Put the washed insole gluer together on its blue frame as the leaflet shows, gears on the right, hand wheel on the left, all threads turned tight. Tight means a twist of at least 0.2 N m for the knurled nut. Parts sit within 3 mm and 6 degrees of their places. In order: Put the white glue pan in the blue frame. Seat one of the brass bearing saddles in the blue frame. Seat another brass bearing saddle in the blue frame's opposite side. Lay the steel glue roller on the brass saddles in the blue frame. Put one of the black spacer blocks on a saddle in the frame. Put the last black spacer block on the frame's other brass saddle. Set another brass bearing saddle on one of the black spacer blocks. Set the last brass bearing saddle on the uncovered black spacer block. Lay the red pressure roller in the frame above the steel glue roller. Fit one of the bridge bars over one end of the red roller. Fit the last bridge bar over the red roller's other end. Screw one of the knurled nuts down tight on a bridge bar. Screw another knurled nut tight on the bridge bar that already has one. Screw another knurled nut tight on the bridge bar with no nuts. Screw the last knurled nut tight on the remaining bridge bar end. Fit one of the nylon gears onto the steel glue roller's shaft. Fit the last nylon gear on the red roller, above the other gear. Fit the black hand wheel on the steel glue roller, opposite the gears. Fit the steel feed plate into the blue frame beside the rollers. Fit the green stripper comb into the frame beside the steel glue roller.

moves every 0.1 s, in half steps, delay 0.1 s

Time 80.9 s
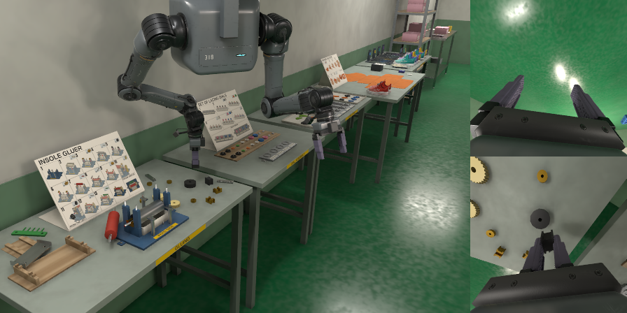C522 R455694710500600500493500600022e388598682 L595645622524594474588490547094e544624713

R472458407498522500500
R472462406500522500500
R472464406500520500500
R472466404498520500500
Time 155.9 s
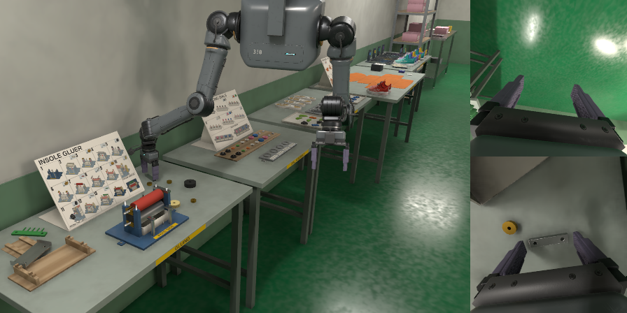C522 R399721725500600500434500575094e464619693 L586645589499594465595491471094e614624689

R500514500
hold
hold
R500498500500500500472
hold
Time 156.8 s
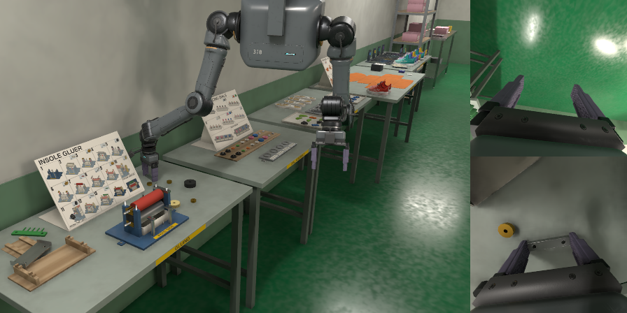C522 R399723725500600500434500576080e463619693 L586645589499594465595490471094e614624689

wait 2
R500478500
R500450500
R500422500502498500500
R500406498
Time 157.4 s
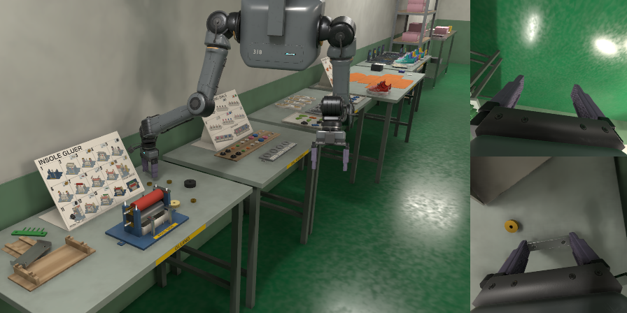C522 R399713725499600500434499575080e468619692 L586645589499594465595490471094e614624689

R500404492500494498500e534514528
R500412488500490498500e529518556
R501424482500484498500e528522582
R499434474500478500500e526520607
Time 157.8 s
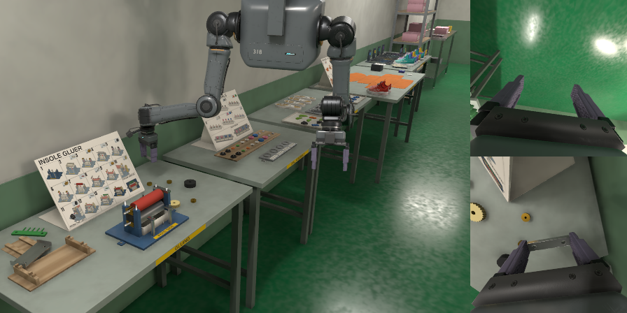C522 R399693722499600501428499570080e475623702 L586645589499594465595490471094e614624689

R503446463500472498500e523514614
R508456454498464498500e518504594
R510462443498456498500e518500562
R507468431500448498500e509498539
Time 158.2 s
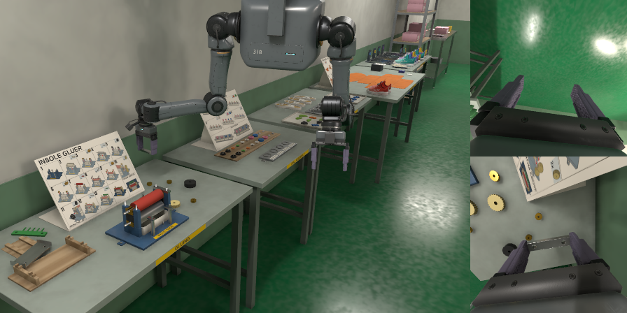C522 R400682712500600500412499548080e480624723 L586645589499594465595491471094e614624689

R507474419500436498500e498496521
R507480407500428500500e493500505
R508486401500422500500e490502492
R509492397500418498500e486502480
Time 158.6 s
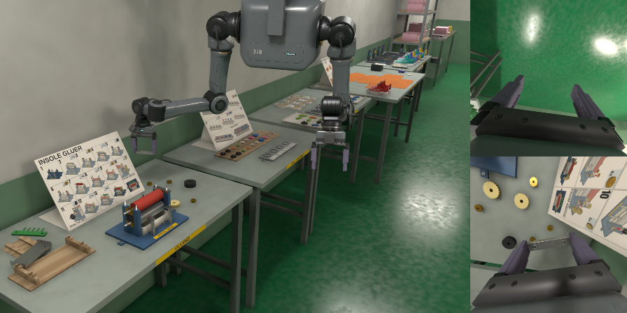C522 R401678695500600501400500504080e479624726 L586645589499594465595490471094e614624689

R509496395498418498500e486502468
R509500395498418500500
R509502395498418500500
R509504395500418500500
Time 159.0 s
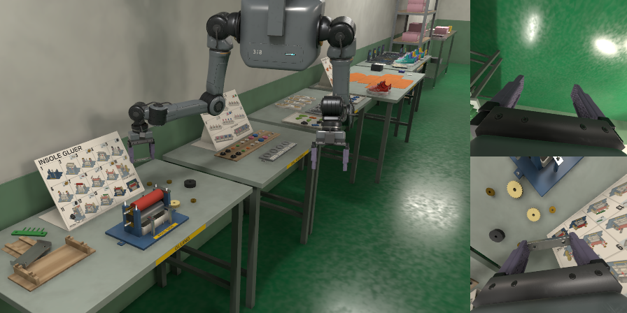C522 R403678671500600501418500443080e476624720 L586645589499594465595490471094e614624689

R509506395500418500500
R509508395498420500500
R509508395498420500500
R509510395500418500500
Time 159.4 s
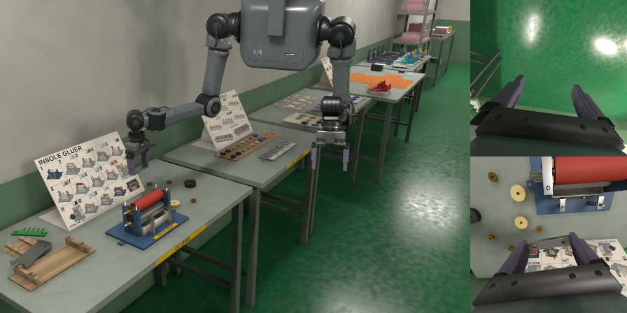C522 R406680645500600501475501403080e471623705 L586645589499594465595490471094e614624689

R509510395500418498500
R509510395498420498500
R509510395498420500500
R509512397500418500500
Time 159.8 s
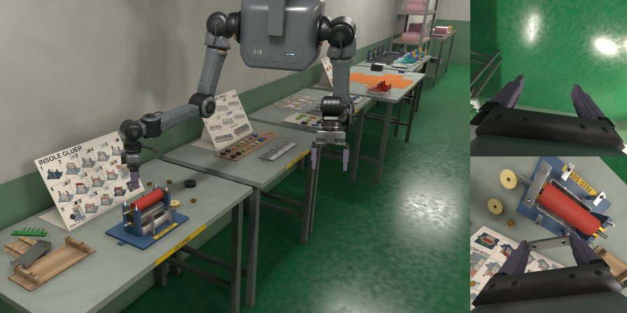C522 R407682624500600501530501405080e467620694 L586645589499594465595490471094e614624689

R509512397500420500500
R508512401498424498500
R506508424498440498500
R503504451498462500500
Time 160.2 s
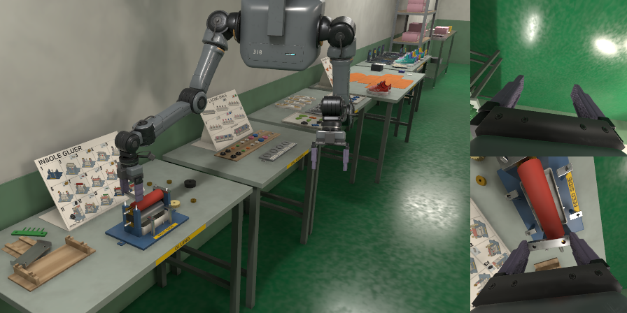C522 R409685602500600501578500438080e459611677 L586645589499594465595490471094e614624689

R501504475500480500500
R500502490
hold
R500500500498500500500
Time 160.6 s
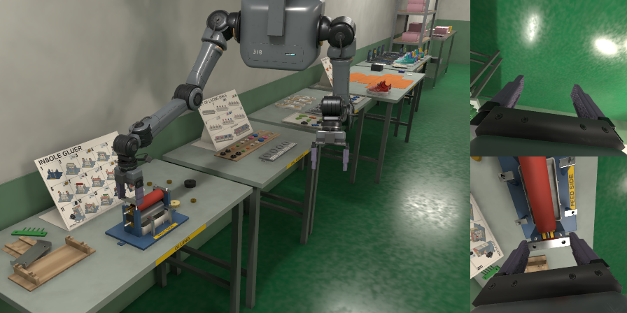C522 R410685597500600501586500449080e455605671 L586645589499594465595490471094e614624689

hold
R500500502500500500500
hold
R498504502
R498506502
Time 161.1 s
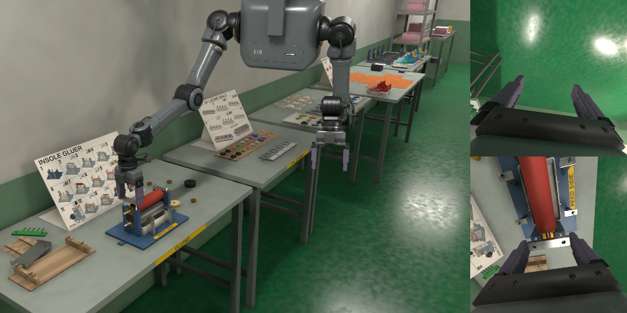C522 R410685597500600500586500449080e455606671 L586645589499594465595490471094e614624689

R498508502
R500510500
R500512500
R500510498
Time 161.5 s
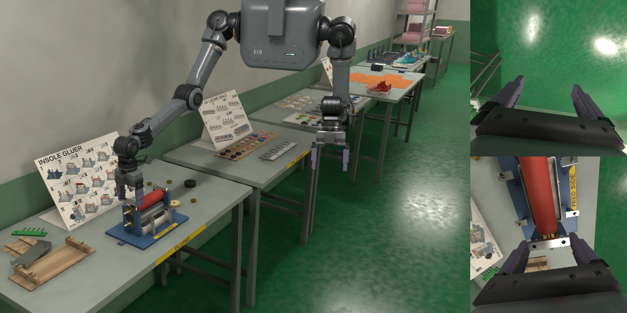C522 R410688597500600500586500449080e455605671 L586645589499594465595490471094e614624689

R500510500
R500510500
R500510500
R500510498
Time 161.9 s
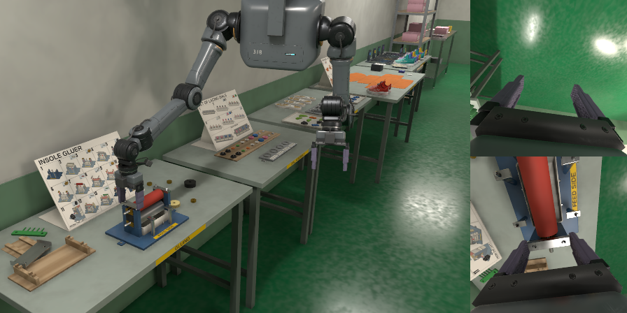C522 R410690597500600500586500449080e454604670 L586645589499594465595490471094e614624689

R500510500
R500508500
hold
hold
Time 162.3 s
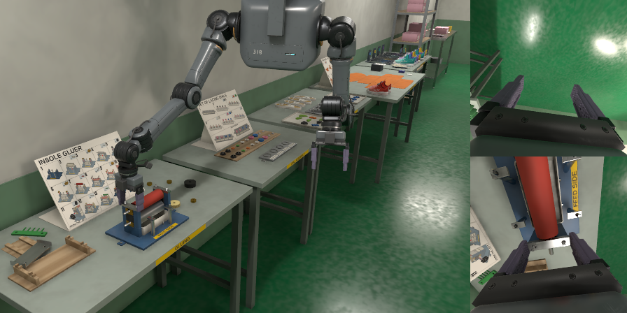C522 R409692597500600500586500449080e454603669 L586645589499594465595490471094e614624689

hold
R500500500
hold
hold
hold
R500500500500500500510
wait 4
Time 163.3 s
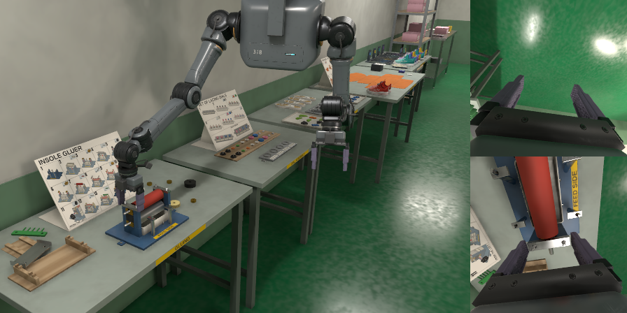C522 R409692597500600500586500449090e454603669 L586645589499594465595490471094e614624689

hold
R500492500500500500460
R500470500500500500460
R501454504500500500460
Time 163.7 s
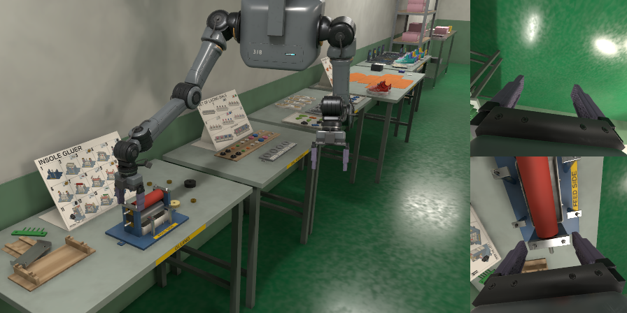C522 R409689597500600500586500449090e454604670 L586645589499594465595490471094e614624689

R499450514502494500500
R496456531502484500500
R493474558500470500461
R493494585500456500500
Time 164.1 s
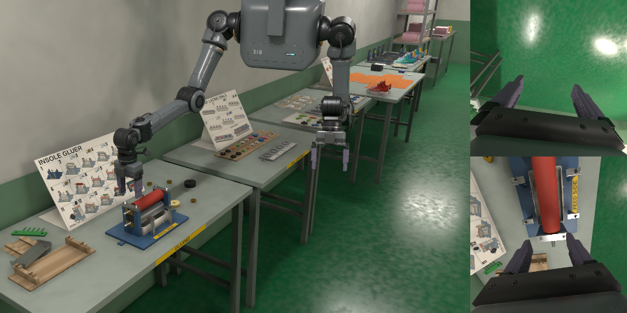C522 R409680602500600500590500457060e457609676 L586645588499594465595491471094e614624689

R492508599502450498500
R491516601502448498500
R489520602500446500500
R489524604500446500500
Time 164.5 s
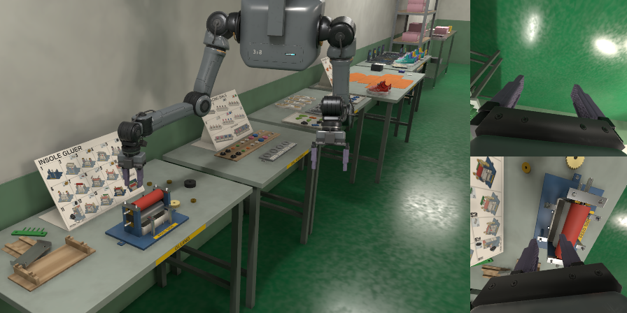C522 R407682626500600500600500500042e463619695 L586645589499594465595491471094e614624689

R491528603502446500500
R490530600502448500500
R490534598500450500500
R491540591500452498500
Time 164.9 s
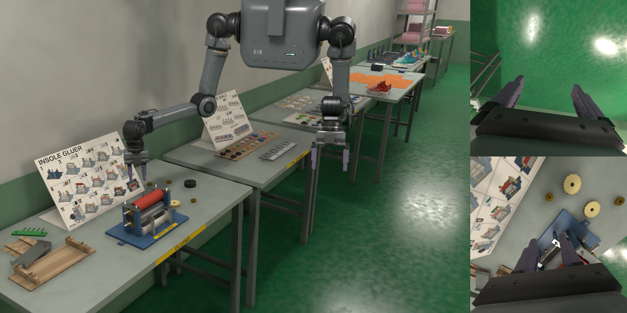C522 R404689649500600500592500539042e467622708 L586645589499594465595491471094e614624689

R492548579500460498500
R493554562500468500500
R498564541500478500500
R498566523500488500500
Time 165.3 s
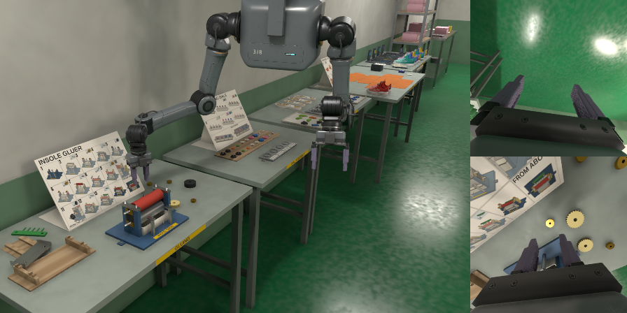C522 R403701663500600500579500562042e464622718 L586645589499594465595491471094e614624689

R498556511
R498540502
R500520500
R500506500
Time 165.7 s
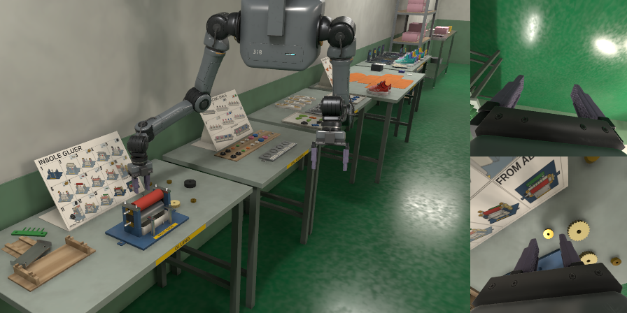C522 R403710664500600500578500563042e459621720 L586645589499594465595490471094e614624689

hold
R500500500
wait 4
R502500500
hold
hold
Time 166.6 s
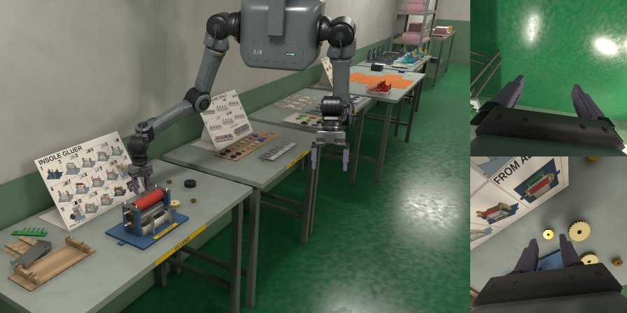C522 R403710664500600500578500563042e460621721 L586645589499594465595490471094e614624689

hold
R500516498
R500534498500498500500
R498540498
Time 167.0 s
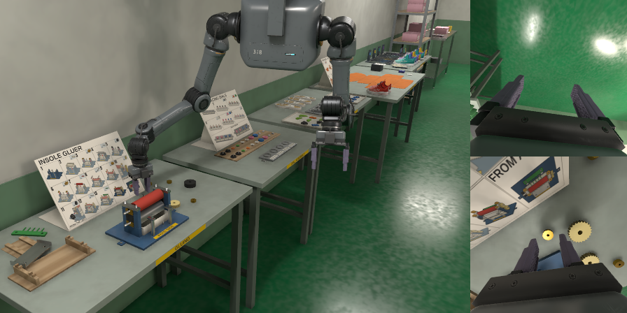C522 R403714664500600500577500563042e458620720 L586645589499594465595490471094e614624689

R500538500
R500532500
R500524500
R500512500
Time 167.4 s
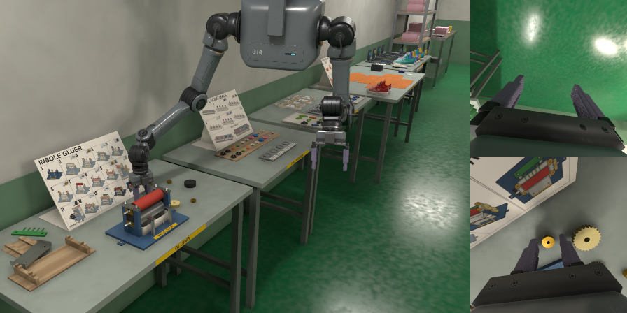C522 R403721664500600500577500563042e455619717 L586645589499594465595490471094e614624689

hold
hold
R500500500500500500467
hold
hold
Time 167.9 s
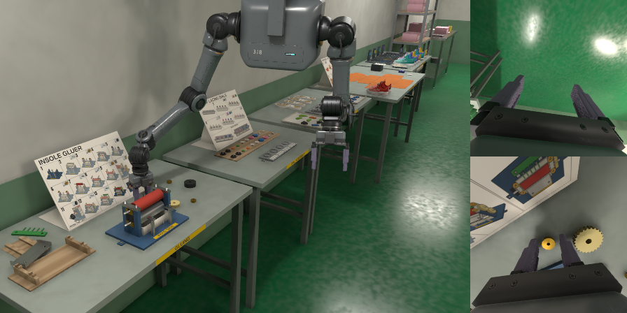C522 R403722664500600500577500563042e455619717 L586645589499594465595490471094e614624689

hold
hold
hold
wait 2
R500480500
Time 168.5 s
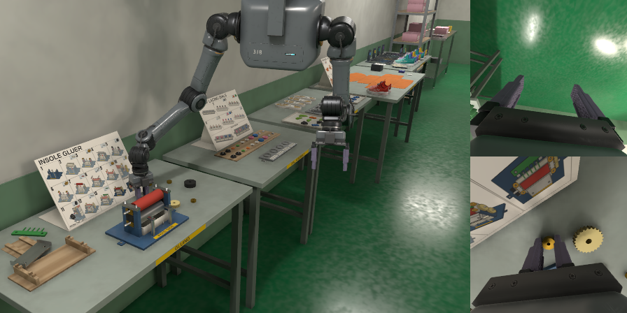C522 R403722664500600500577500563024e455619717 L586645589499594465595490471094e614624689

R502456500
R504434497
R505418493500498500500
R513418481500494500500e541512490
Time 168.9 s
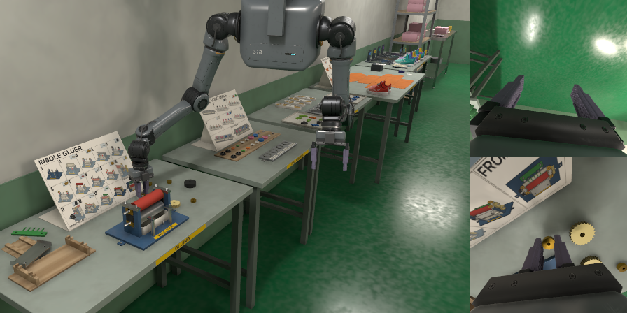C522 R404711664500600500577500564024e460621721 L586645589499594465595491471094e614624689

R523426471502490500500
R538432454502484500500
R546436443500478500500
R551444436500476498500
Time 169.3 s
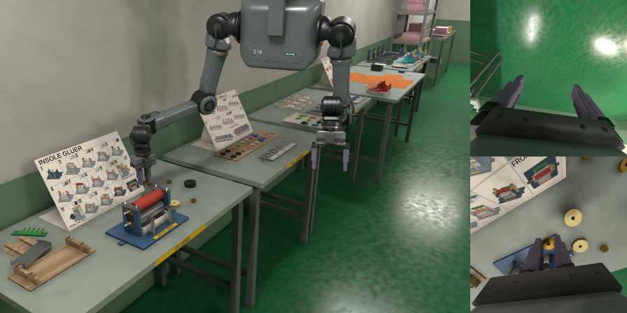C522 R410694656499600500570501571024e469623714 L586645589499594465595490471094e614624689

R554450431500474498500
R553458433502474500500
R548468440502478500500
R531486462500486498500
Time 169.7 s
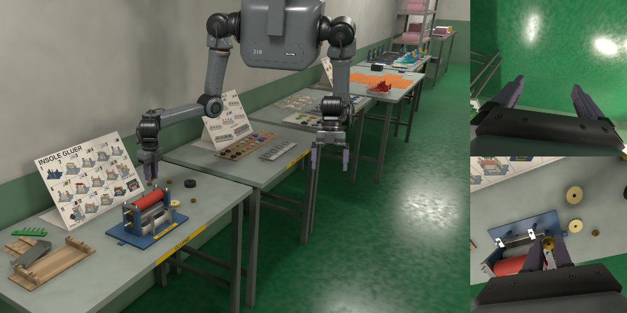C522 R422684642499600501555500583024e475623704 L586645589499594465595490471094e614624689

R517504481500492498500
R507508495
R502504498
hold
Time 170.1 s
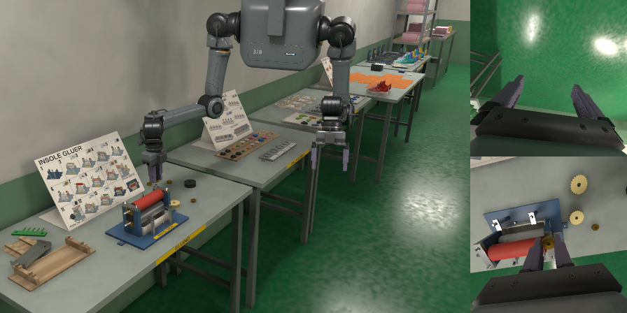C522 R425684637500600501551499586024e475623703 L586645589499594465595490471094e614624689

R500500500
hold
hold
R500502500
R500506498
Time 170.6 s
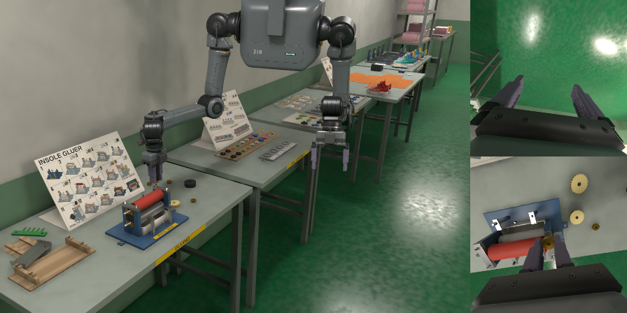C522 R425684637500600500551499586024e475623703 L586645589499594465595490471094e614624689

R500510498498500502500
R500512500
R500512502
R500510498
